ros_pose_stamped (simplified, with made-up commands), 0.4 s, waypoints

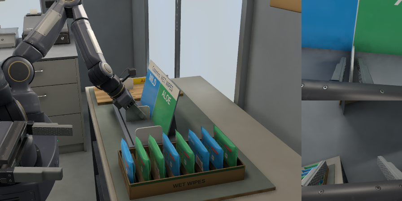R 209 -457 300, 98 -19 -7, -20 -97 -14, 110. L 490 159 65, 64 0 -77, 0 -100 0, 24. Base. Camera 234 -1009 611, 23 90 -38, 97 -25 -2
right_pose: {position: {x: 0.2088, y: -0.4575, z: 0.3004}, orientation: {x: 0.722, y: -0.122, z: 0.681, w: 0.018}}
right_gripper: {position: 0.1100}
left_pose: {position: {x: 0.4902, y: 0.1585, z: 0.0654}, orientation: {x: 0.940, y: 0.000, z: 0.340, w: 0.000}}
left_gripper: {position: 0.0242}
base: {forward: 0.0000, left: 0.0000, turn_left: 0.000}

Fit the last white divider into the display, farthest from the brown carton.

right_pose: {position: {x: 0.2083, y: -0.4569, z: 0.3006}, orientation: {x: 0.721, y: -0.122, z: 0.682, w: 0.018}}
left_pose: {position: {x: 0.4674, y: 0.1608, z: 0.1074}, orientation: {x: 0.940, y: 0.000, z: 0.341, w: 0.001}}
base: {forward: -0.0004, left: 0.0004, turn_left: 0.000}
